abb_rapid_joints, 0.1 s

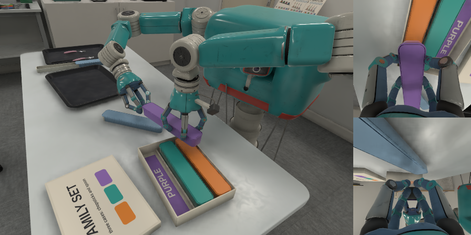R joints 64 69 -63 104 127 -48 -106, 468 -161 71, 1 79 -62, -71 44 55, 12, tips 0 -14 123, 13 0 123, 0 12 123, -12 0 123. L joints 110 30 -92 85 -71 76 119, 467 18 92, -1 0 -100, 71 71 -1, 56, tips 0 35 122, 35 0 122, 0 -35 123, -35 0 122. Torso joints 299. Base. Camera 825 326 455, -60 -56 -57, -71 70 6
T_ROB_R: MoveAbsJ [63.9,69.3,-63.3,104.4,127.3,-47.9,-106.4], vmax, fine, tool0;
T_ROB_R: g_MoveTo 11.9;
T_ROB_R: Set_thumb [0.0,-13.6,123.0];
T_ROB_R: Set_index [13.3,0.0,123.0];
T_ROB_R: Set_middle [0.0,11.7,122.5];
T_ROB_R: Set_ring [-12.2,0.0,122.6];
T_ROB_L: MoveAbsJ [109.8,29.5,-92.4,85.4,-70.9,75.5,119.2], vmax, fine, tool0;
T_ROB_L: g_MoveTo 55.9;
T_ROB_L: Set_thumb [0.0,34.5,122.0];
T_ROB_L: Set_index [34.9,0.0,122.0];
T_ROB_L: Set_middle [0.0,-34.8,122.5];
T_ROB_L: Set_ring [-34.8,0.0,122.2];
Set_torso [299.1];
Set_base [0.0,0.0,0.0];

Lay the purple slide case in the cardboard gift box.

T_ROB_R: MoveAbsJ [63.4,70.4,-62.4,104.4,128.2,-49.0,-107.3], vmax, fine, tool0;
T_ROB_R: g_MoveTo 36.2;
T_ROB_R: Set_thumb [0.0,-26.6,123.0];
T_ROB_R: Set_index [26.3,0.0,123.0];
T_ROB_R: Set_middle [0.0,29.7,123.5];
T_ROB_R: Set_ring [-29.2,0.0,123.6];
T_ROB_L: MoveAbsJ [109.4,30.0,-92.2,84.5,-71.0,76.0,116.3], vmax, fine, tool0;
T_ROB_L: g_MoveTo 41.2;
T_ROB_L: Set_thumb [0.0,9.0,111.3];
T_ROB_L: Set_index [-2.1,3.0,103.0];
T_ROB_L: Set_middle [1.0,2.1,104.5];
T_ROB_L: Set_ring [3.2,2.0,102.2];
